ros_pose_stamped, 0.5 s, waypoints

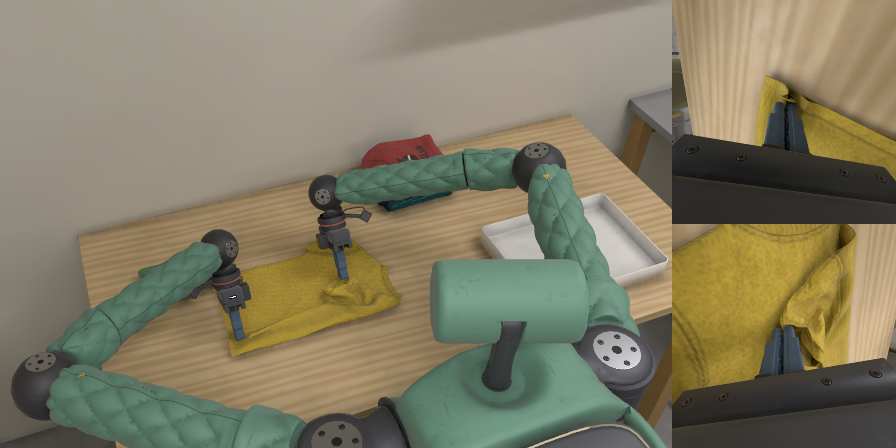R 726 -12 26, -53 0 -85, -85 0 53, 2. L 639 279 23, -53 0 -85, 85 -1 -53, 2. Base. Camera -457 446 1389, 68 -25 -68, -36 -93 -1
right_pose: {position: {x: 0.7263, y: -0.0116, z: 0.0261}, orientation: {x: 0.679, y: -0.681, z: -0.194, w: 0.194}}
right_gripper: {position: 0.0023}
left_pose: {position: {x: 0.6387, y: 0.2795, z: 0.0229}, orientation: {x: -0.682, y: -0.678, z: 0.194, w: 0.194}}
left_gripper: {position: 0.0025}
base: {forward: 0.0000, left: 0.0000, turn_left: 0.000}

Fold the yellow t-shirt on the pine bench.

right_pose: {position: {x: 0.7274, y: -0.0117, z: 0.0260}, orientation: {x: 0.680, y: -0.681, z: -0.191, w: 0.190}}
right_gripper: {position: 0.0303}
left_pose: {position: {x: 0.6387, y: 0.2800, z: 0.0256}, orientation: {x: -0.678, y: -0.684, z: 0.192, w: 0.190}}
left_gripper: {position: 0.0265}
